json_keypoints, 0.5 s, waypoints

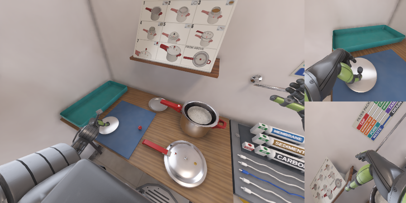R 456 -204 475, 59 79 16, 79 -61 10, 96, tips 15 -12 123, 21 106 124, 4 106 125, -13 107 122, -28 104 102. L 309 502 70, 59 -1 -80, 0 -100 0, 27, tips 15 -18 125, 15 -76 126, 6 -43 74, -10 -40 66, -21 -39 60. Base. Head 26 44. Camera 94 37 645, 65 32 -69, 44 -90 0
{"right": {"points": [385.2, -298.9, 455.9, 410.2, -168.6, 468.7, 501.7, -238.9, 480.4], "thumb": [14.9, -12.0, 123.1], "index": [21.1, 105.6, 124.2], "middle": [3.9, 106.3, 125.3], "ring": [-12.5, 106.7, 121.6], "little": [-28.1, 104.4, 102.2]}, "left": {"points": [237.7, 502.8, 166.7, 309.0, 478.6, 70.4, 309.2, 525.6, 70.2], "thumb": [15.0, -17.5, 124.6], "index": [15.3, -75.8, 125.8], "middle": [6.1, -43.4, 74.1], "ring": [-9.9, -40.0, 65.9], "little": [-21.3, -39.2, 59.7]}, "base": [0.0, 0.0, 0.000], "head": [0.451, 0.762]}

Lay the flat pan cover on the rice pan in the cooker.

{"right": {"points": [385.2, -298.8, 456.0, 410.1, -168.5, 468.8, 501.7, -238.8, 480.4]}, "left": {"points": [253.8, 501.5, 138.8, 325.0, 477.2, 42.4, 325.2, 524.4, 42.2], "thumb": [15.2, -17.6, 124.7], "index": [15.6, -76.5, 125.5], "middle": [6.1, -44.1, 74.0], "ring": [-10.0, -40.7, 65.7], "little": [-20.7, -39.0, 59.2]}}
